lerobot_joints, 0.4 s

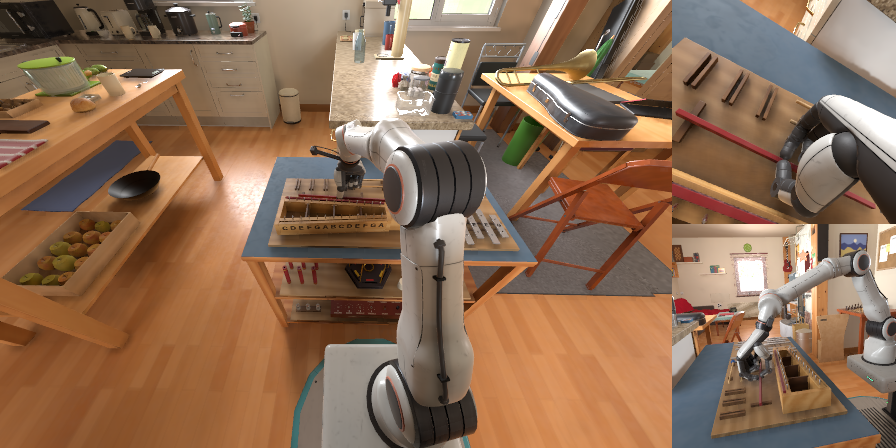R joints -11 27 88 -19 53 11, 695 142 752, -27 11 -96, 95 -15 -28, 0, tips 24 54 154, 26 78 156, 9 61 96, -14 58 85, -30 57 78. Torso joints 284. Base. Head 0 48. Camera 21 157 1349, 67 0 -74, 0 -100 0
{"j1.pos": -11.0, "j2.pos": 26.6, "j3.pos": 87.8, "j4.pos": -19.4, "j5.pos": 52.7, "j6.pos": 11.3, "grip.pos": 0, "thumb_x.pos": 24.2, "thumb_y.pos": 54.2, "thumb_z.pos": 153.9, "index_x.pos": 26.1, "index_y.pos": 78.4, "index_z.pos": 156.5, "middle_x.pos": 9.3, "middle_y.pos": 61.5, "middle_z.pos": 96.1, "ring_x.pos": -13.7, "ring_y.pos": 58.1, "ring_z.pos": 85.5, "little_x.pos": -30.5, "little_y.pos": 57.1, "little_z.pos": 77.6, "t1.pos": 283.7, "forward.pos": 0.0, "left.pos": 0.0, "turn_left.pos": 0.0, "pan.pos": 0.1, "tilt.pos": 47.9}

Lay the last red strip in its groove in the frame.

{"j1.pos": -11.1, "j2.pos": 25.4, "j3.pos": 87.3, "j4.pos": -19.9, "j5.pos": 54.8, "j6.pos": 10.6, "grip.pos": 0, "thumb_x.pos": 24.5, "thumb_y.pos": 57.3, "thumb_z.pos": 152.8, "index_x.pos": 27.1, "index_y.pos": 74.7, "index_z.pos": 154.7, "middle_x.pos": 9.3, "middle_y.pos": 62.0, "middle_z.pos": 93.3, "ring_x.pos": -14.8, "ring_y.pos": 59.2, "ring_z.pos": 81.9, "little_x.pos": -30.5, "little_y.pos": 58.0, "little_z.pos": 75.5, "t1.pos": 283.7, "forward.pos": -0.1, "left.pos": -0.1, "turn_left.pos": 0.0, "pan.pos": 0.2, "tilt.pos": 48.0}
